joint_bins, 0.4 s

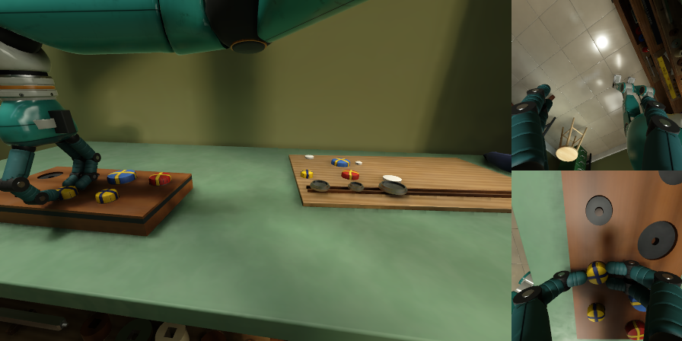R joints 103 27 -70 59 81 -88 97, 601 -18 39, 0 -1 -100, 72 -69 1, 23, tips 0 -21 129, 12 19 130, -12 19 130. L joints -43 96 101 119 -61 115 -48, 272 425 311, -1 1 -100, 12 -99 -1, 126, tips 0 75 145, 12 -74 147, -12 -74 147. Torso joints 410. Base. Head -40 21. Camera 171 -60 198, 71 -60 -36, -64 -77 0

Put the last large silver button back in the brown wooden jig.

129 129 129 129 129 126 128 54 128 128 128 128 129 128 128 128 128 128 128 128 128 128 128 128 255 128 128 128 128 128 128 128 128 128 128 128 128 128 128 128
